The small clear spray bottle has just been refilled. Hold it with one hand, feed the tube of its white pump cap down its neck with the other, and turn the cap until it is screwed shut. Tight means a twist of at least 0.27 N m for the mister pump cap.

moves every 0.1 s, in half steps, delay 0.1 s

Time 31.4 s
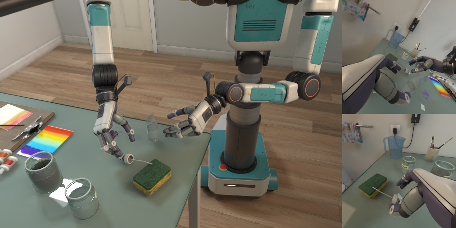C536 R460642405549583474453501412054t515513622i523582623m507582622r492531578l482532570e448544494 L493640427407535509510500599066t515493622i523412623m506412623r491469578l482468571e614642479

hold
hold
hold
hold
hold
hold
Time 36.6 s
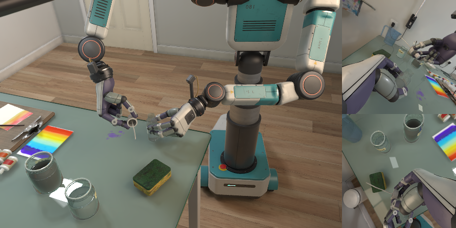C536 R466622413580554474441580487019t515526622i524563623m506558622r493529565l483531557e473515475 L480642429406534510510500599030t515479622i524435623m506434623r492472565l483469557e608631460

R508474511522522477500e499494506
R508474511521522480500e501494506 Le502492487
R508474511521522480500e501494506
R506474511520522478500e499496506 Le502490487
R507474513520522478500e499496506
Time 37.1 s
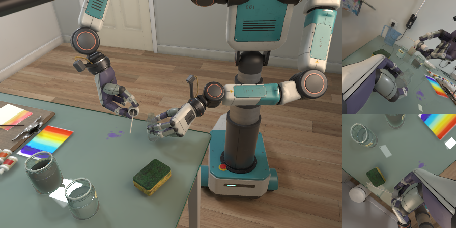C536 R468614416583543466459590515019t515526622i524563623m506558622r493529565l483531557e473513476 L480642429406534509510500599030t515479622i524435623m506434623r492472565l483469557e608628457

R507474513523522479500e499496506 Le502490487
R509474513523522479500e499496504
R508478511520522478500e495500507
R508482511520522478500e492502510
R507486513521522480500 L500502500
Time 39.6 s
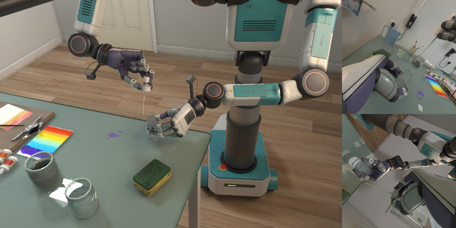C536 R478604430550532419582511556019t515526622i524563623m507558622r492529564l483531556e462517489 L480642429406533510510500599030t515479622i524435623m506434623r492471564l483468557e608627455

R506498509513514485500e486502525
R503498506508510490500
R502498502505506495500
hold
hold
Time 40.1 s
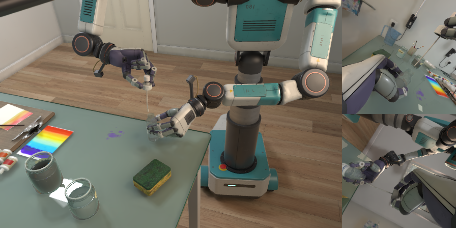C536 R478604431546534418587500549019t515526622i524563623m507558622r492529564l483531556e461517492 L480642429406533510510500599030t515479622i524435623m506434623r492471564l483468557e608627456

hold
R500504500503500495500
R500510500506500491500
R498520500506500489500
R498528502506500489500
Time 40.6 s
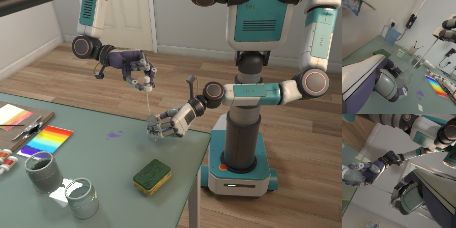C536 R478606431548534419587494549019t515526622i524563623m507558622r492529564l483531556e459521491 L480642429406533510510500599030t515479622i524435623m506434623r492471564l483468557e608627456

R498538502
R502544502
R504552501 Li499512497m499515494r500500498
R502556502
R500552502
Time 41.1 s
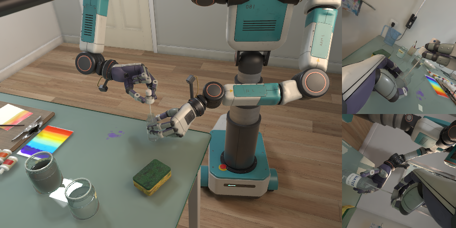C536 R479619431549534420587490549019t515526622i524563623m507558622r492529564l483531556e455532488 L480642429406534510510500599030t515479622i524435623m506434623r492471564l483468556e608627456

R500544502
R500532500 Lt502471490i497514497m500514495
R500518500t504525491l500500501
R500508500
hold
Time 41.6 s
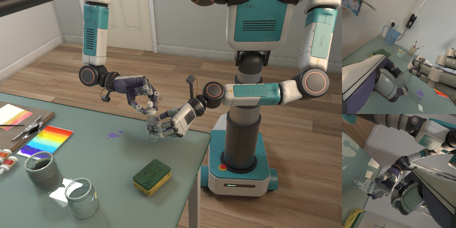C536 R479627432549534420587491549019t516526622i524563623m507558622r492529564l483531557e453538486 L480642429406534510510500599030t516479622i523435623m507434623r492471564l483468556e608627456

hold
hold
R500502500498500502500
R498508500
R500508498498500502500
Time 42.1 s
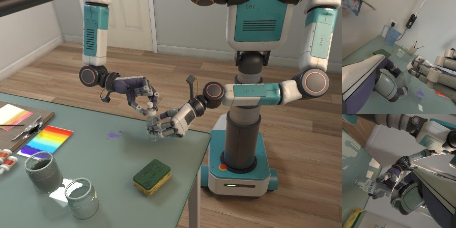C536 R479628431548534419587492549019t516526622i524563623m507558622r492529564l483531557e453539486 L480643429406534510510500599030t516479622i523435623m507434623r492471564l483468556e608627456

R500506498
R502504500
hold
R501502504
hold
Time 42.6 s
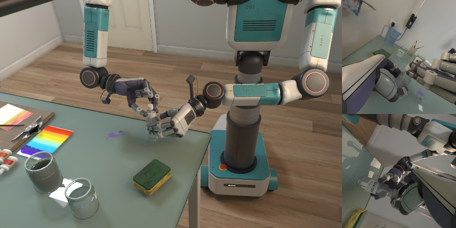C536 R479629431548534419587493549019t516526622i524563623m507558622r492529564l483531557e453539486 L480643429406534510510500599030t516479622i523435623m507434623r492471564l483468556e608627456

R499502504
R496502503
R496502501
R498502498 Lt502470490i499515496m499515494
R501500496
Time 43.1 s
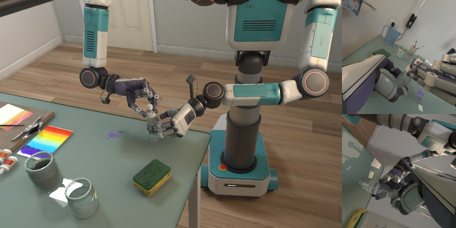C536 R478629432548534419587493549019t516526622i524563623m507558622r492529564l483531557e452540486 L480643429406534510510500599030t516479622i523435623m507434623r492471564l483468556e608627456

hold
R502502500
R500504502
hold
hold
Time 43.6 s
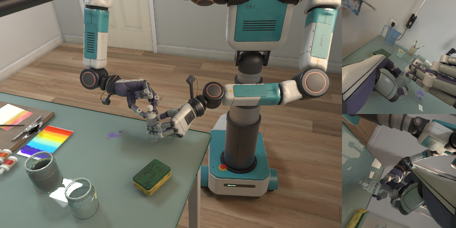C536 R478630431548534419587493549019t516526622i524563623m507558622r492529564l483531557e452540486 L480643429406534510510500599030t517479622i524435623m507434623r492471564l483468556e608627456

hold
R500500500t501513496i499493498m499494497r500500499 Lt502463485i497519494m498519492l501501501
Rt499500500i500501500m500501500r500500499l500500499 Lt503461484i497520494m498520492
Rt500499500r499500500l500500499
R502500500r499500500l500500501 Lr499500499
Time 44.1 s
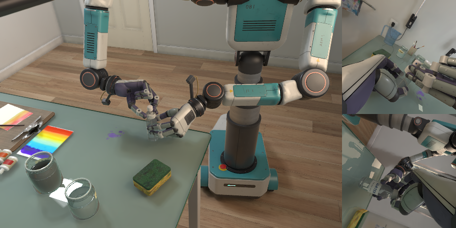C536 R478630431548534419587493549023t516524622i524565623m507559622r492529564l482531556e452541486 L480643428406534510510500599029t517479622i524435623m506435623r493471564l483469557e608627456

Rt500500499i500501500m500501500r500500501l500500501
R500500500502502500500t500499500r501500500
R500498502504506501500t500496500i500505500m500505500r501500500l501500501
R502494502509512504500t500493500i500508500m500513500r500500504l501500505
R505492503513520506500t499494500i500509500m500514501r499502509l500501509
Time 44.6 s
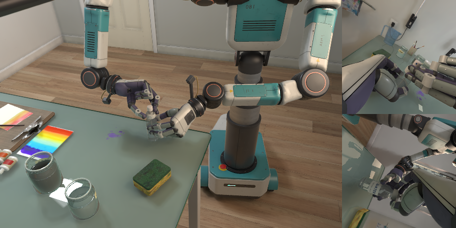C536 R479630431544538418589492544032t516520622i524569623m507565622r492529566l483530558e453538486 L480643429406534510510500599029t517479623i524435623m506435623r492471564l483469557e608627456

R505492503516528507500t499498500l500501507
R505492505516532507500t499501500m500505500r499501506
R505492503515532505500t500502500r500501504l500500505
R507492503515532503500t500502500l500501506
R506492501515530503500r500501503l500501502
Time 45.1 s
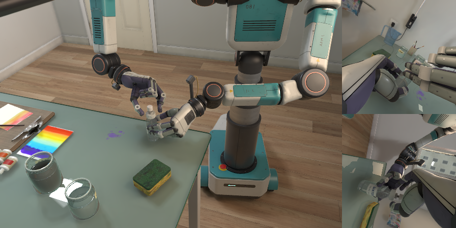C536 R479628432517552416599493516041t515519622i524575623m507575623r491531576l482531568e455527491 L480643429406534510510500599029t517479623i524435623m506435623r492471564l483469557e608627456

R506492501517530503500l500501502
R506494501516532501500l500501502
R506494499516532499500
R506494499516532499500
R506494497516532499500
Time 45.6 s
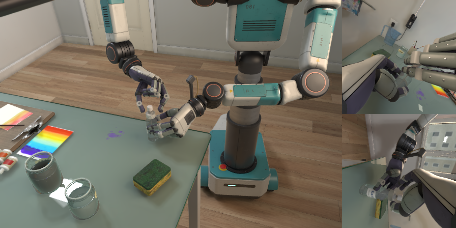C536 R480627432492564424599494484041t515520622i524575623m507576623r491531579l482532570e458519495 L480643429406534510510500599029t517479623i524435623m506435623r492471564l483469557e608627456

R506494497514532499500
R506496497514532497500e500490522
R506496497515532495500e493496530
R505496495515532493500
R505496495515530493500
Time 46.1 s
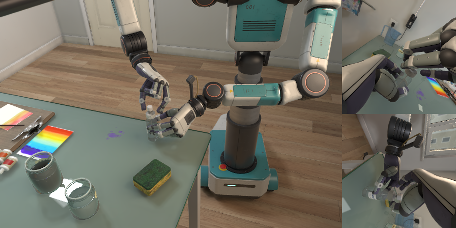C536 R480627432473575439589495454041t515520622i524575623m507576623r491531579l482532570e458516500 L480643429406534509510500599029t517479623i524435623m506435623r492471564l483469557e608627456

R503498493515530493500e514486487 L502502500
R503500493515532491500e510490488
R501500494514532489500e508492490
R501500494516528487500e507492495
R499500492519520484500
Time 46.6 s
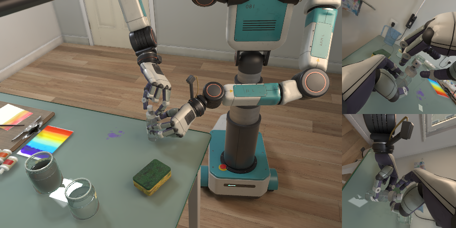C536 R481627431467586460572496431041t515520622i524575623m507576623r491531579l482532570e461514498 L480643429406534510510500599029t517479623i524435623m506435623r492471564l483469557e608627456

R494498491523514479500
R493502493524510477500
R493504493526504475500
R493506493526502475500
R493508493526502475500
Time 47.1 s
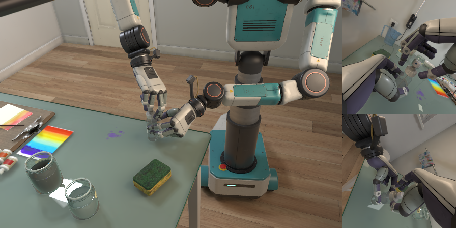C536 R480628430484597484565498424041t515520622i524575623m507576623r491531579l482532570e453522506 L480643429406534510510500599029t517479623i524435623m506435623r492471564l483469557e608627456

R495510493526502475500
R495510495524498477500
R498506498514478487500
R500502502505454495500
R500500502502430500500
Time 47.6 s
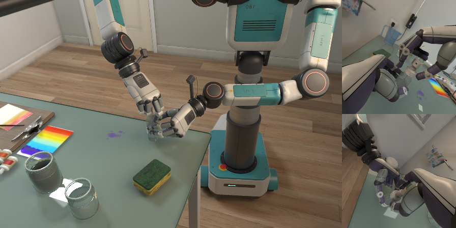C536 R479630429500600500577500436041t515520622i524575623m507576623r491531579l482532570e446540509 L480643429406534510510500599029t517479623i524435623m506435623r492471564l483469557e608627456

R498500502500412500500
R499500504500402500500
R503498504500396500500
R502498502500394500500
R502500502500394500500
